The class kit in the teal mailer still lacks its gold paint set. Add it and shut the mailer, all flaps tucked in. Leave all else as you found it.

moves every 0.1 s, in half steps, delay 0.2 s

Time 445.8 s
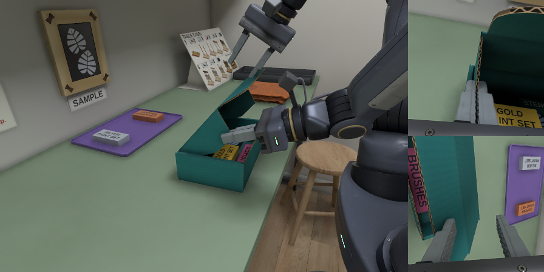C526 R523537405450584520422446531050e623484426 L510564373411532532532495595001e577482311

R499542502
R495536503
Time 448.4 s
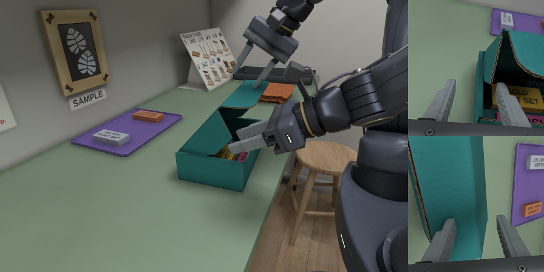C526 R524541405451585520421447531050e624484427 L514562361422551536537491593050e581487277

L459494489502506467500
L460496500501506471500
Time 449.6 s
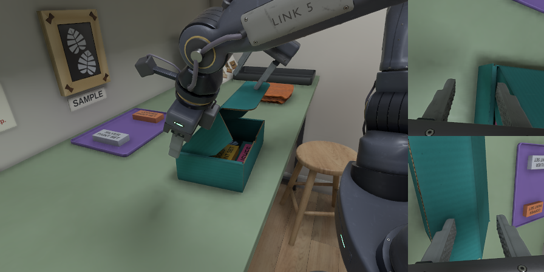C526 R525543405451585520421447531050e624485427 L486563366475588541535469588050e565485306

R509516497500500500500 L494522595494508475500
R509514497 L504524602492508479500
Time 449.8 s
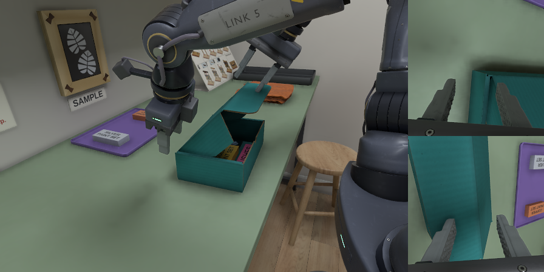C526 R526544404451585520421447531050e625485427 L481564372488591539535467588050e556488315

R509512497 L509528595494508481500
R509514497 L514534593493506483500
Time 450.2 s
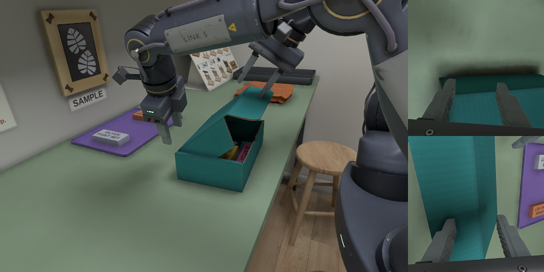C526 R528547404451585520421447531050e625485428 L481570395508594533535466587050e541503337

R503500499 L535550528501502498500
L538530506
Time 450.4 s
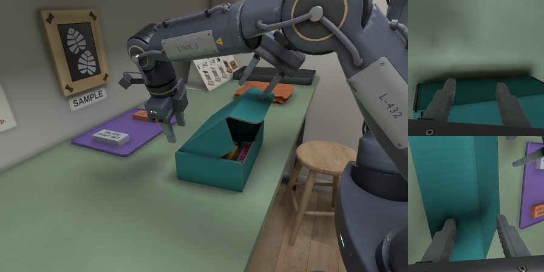C526 R529548403451585520421447531050e626485428 L483574401512594531534466588050e540505340

R500508500 L529510495
R500520500
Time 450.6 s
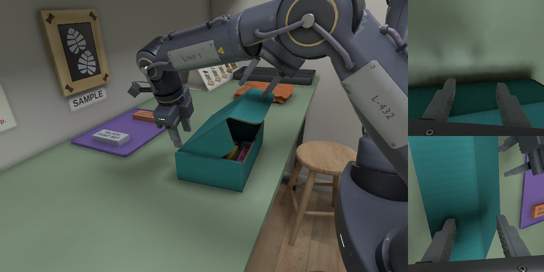C526 R529548403451585520421447531050e626485428 L487581405513594531535466587050e541505342

R496530501 L505498497
R493534502
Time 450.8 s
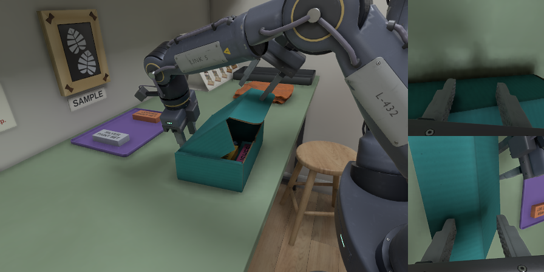C526 R529549403451585520421447531050e626485428 L489581404513594531535466587050e542504341

R491532503
R488530504 L503498497500500500500
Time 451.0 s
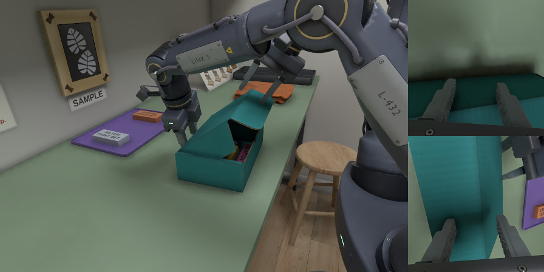C526 R528552403451585520421447531050e625485428 L490581404513594532535466587050e542504341

R484532505
R485530506
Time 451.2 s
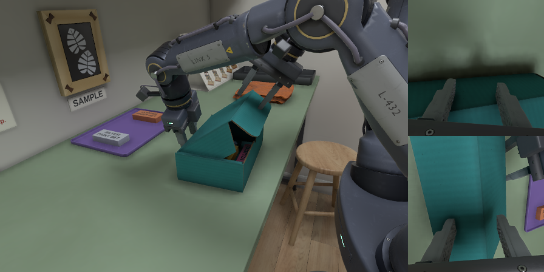C526 R528556404451585519421447531050e623484426 L489581404513594532535466587050e543504341

R491528503
R496528501
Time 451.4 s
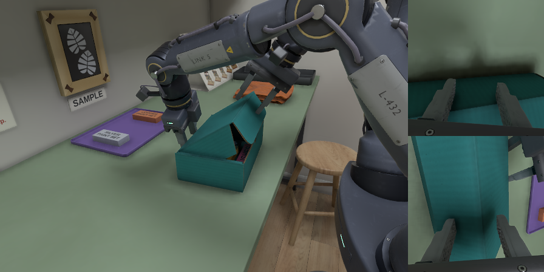C526 R526558404451585519421448531050e622484426 L489581404512594532535466587050e543504341

R500526500
R503524499
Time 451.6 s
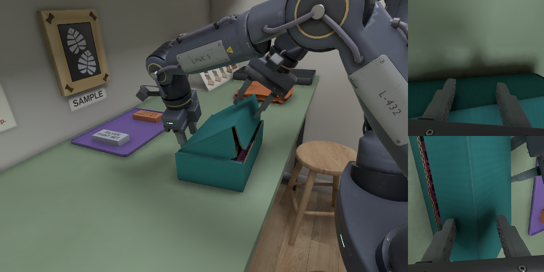C526 R525561405451585519421448531050e620484425 L489581404512594532535466587050e543503341

R505524497
R505524497
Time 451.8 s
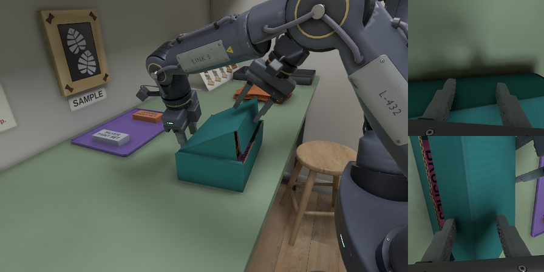C526 R526564405451585519421448531050e620484424 L489581404512594532535466587050e543503341

R505520497
hold
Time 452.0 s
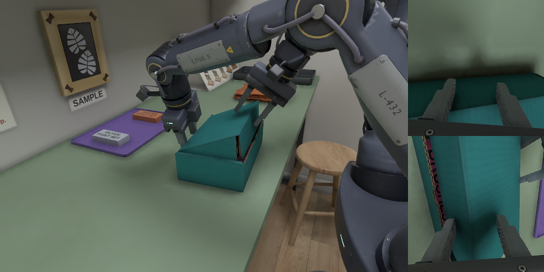C526 R526566404451585519421447531050e619484424 L489581404512594532535466587050e543503341

hold
hold
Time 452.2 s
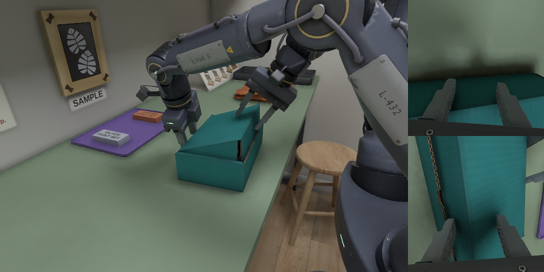C526 R527569404451585519421447531050e618483424 L489581404512594532535466587050e543503341

R503504499496502488512
R508508496490502473500
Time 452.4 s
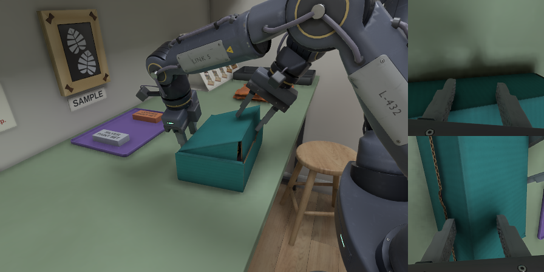C526 R527569404451585519421447531050e618483423 L489581404512594532535466587050e543503341

R508512496486500466500
R508514494485498468500
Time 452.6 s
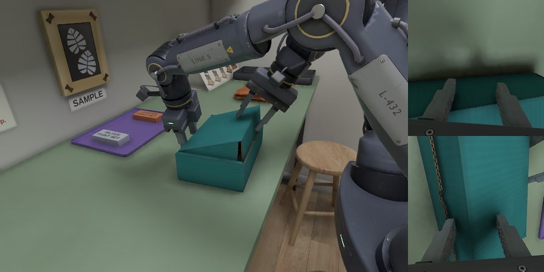C526 R528570404457588518418453533050e616483423 L490581404512594532535466587050e543503341

R508518494488500473500
R508522494490500478500
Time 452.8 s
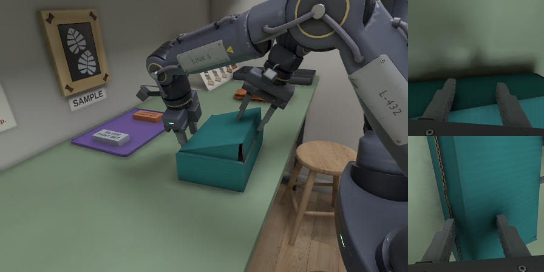C526 R528571404468594513413465535053e613483422 L490581404513594532535466587050e543503341

R508526496494500485500
R505524497
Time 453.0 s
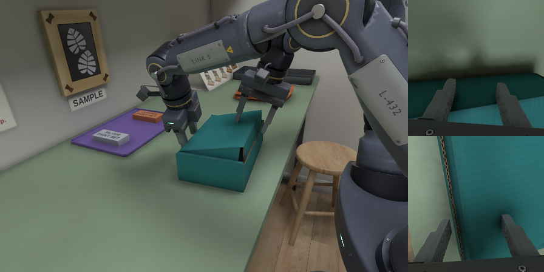C526 R529573403477597509410475536062e610484421 L490581404513594532535466587050e543503341

R503522497
R503518499
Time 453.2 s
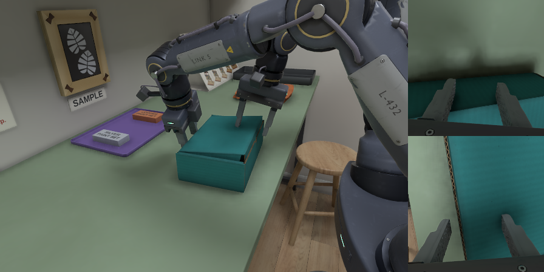C526 R530575403481598507409479536062e608484421 L490581404513594532535466587050e543503341

R503510499
hold
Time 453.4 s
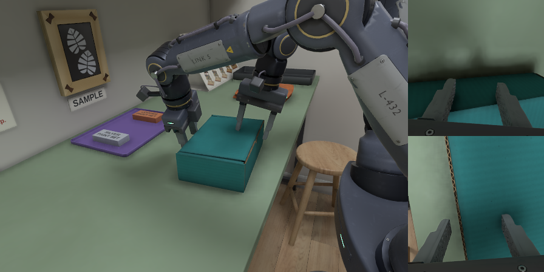C526 R530578403481598508409479536062e607484420 L490581404513594532535466587050e543503341

hold
R504476499 L491470495
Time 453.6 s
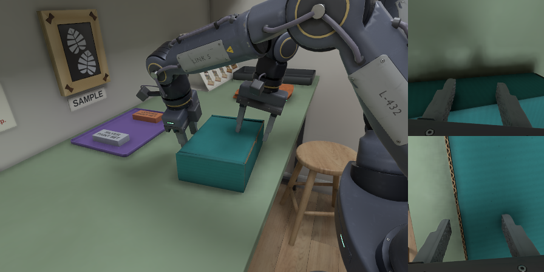C526 R530578403480598508409479536062e607484420 L490581404513594532535466587050e543503341

R508444501 L482438486
R514418509 L477418467
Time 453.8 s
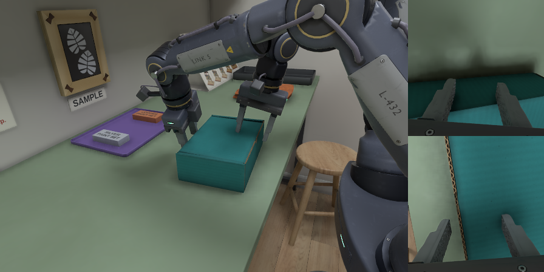C526 R530578403480598508409479536062e608484421 L490581404513594531535466587050e543503341

R520412523 L476414450
R525414540 L477418436
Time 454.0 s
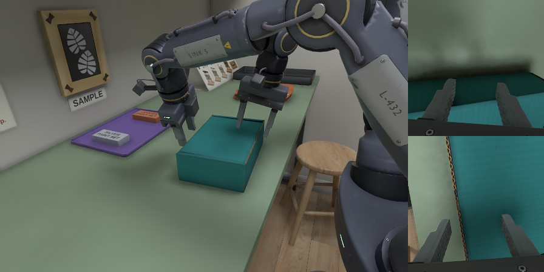C526 R530573403481598508409479536062e610484421 L488576403513594532535466587050e543503340

R528424549 L481430429
R527436547 L486440432
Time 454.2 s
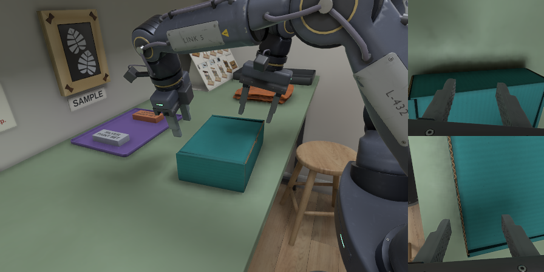C526 R532564405481598507409479536062e615484424 L485567398513594532535466587050e543501336

R523448539 L491452444e506488477
R512470521 L495472469
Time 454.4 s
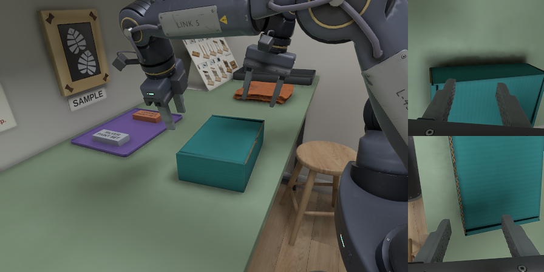C526 R535555411481598507409479536062e621484427 L483559391513594532535466587050e543499332

R504488508 L499490489
hold
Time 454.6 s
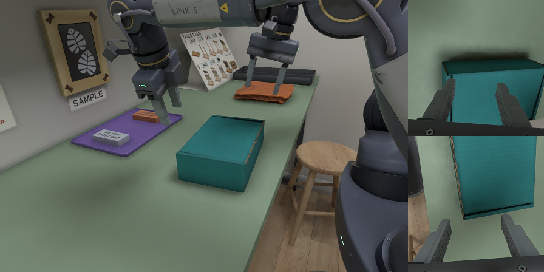C526 R537550415481598507409479536062e625485429 L482554385513594532535466587050e543498329

R503500499
hold
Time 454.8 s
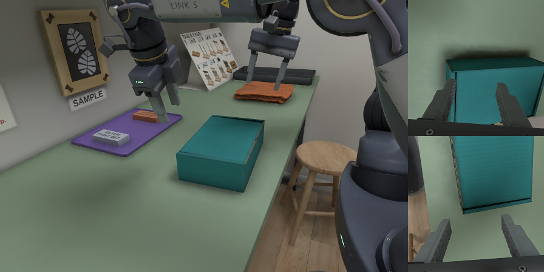C526 R538548416481598507409479536062e625485429 L481553383513594532535466587050e544498329

hold
hold
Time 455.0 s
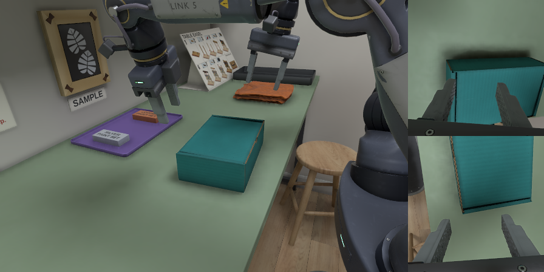C526 R538549416481598507409480536062e625485429 L481553383513594532535466587050e544498329

hold
hold
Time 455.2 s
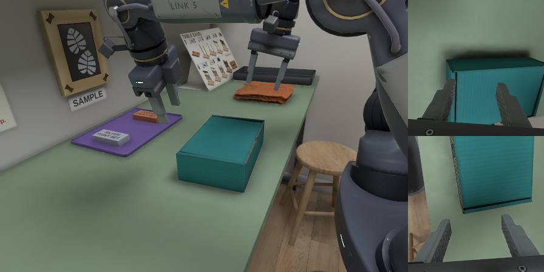C526 R538549416481598507409479536062e625485429 L481553383513594531535466587050e544498329

hold
hold
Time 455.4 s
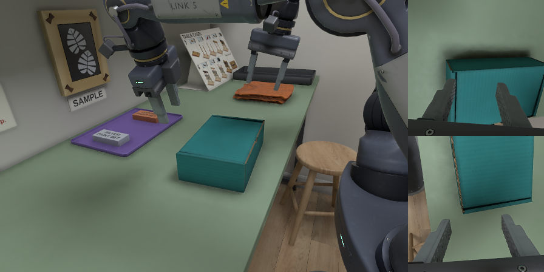C526 R538549416481598507409479536062e625485429 L481553383513594531535466587050e544498329

hold
hold
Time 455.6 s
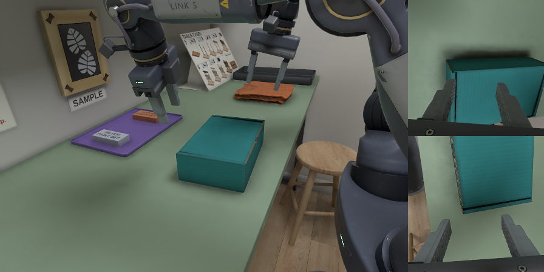C526 R538549416481598507409479536062e625485429 L481553383513594531535466587050e544498329

hold
hold
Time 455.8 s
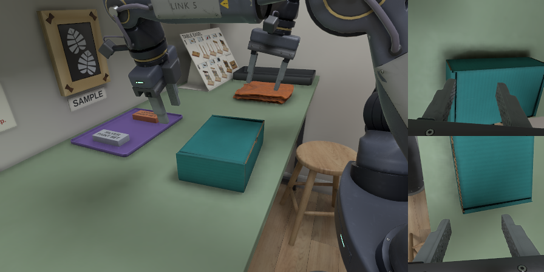C526 R538549416481598507409479536062e625485429 L481553383513594531535466587050e544498329

done
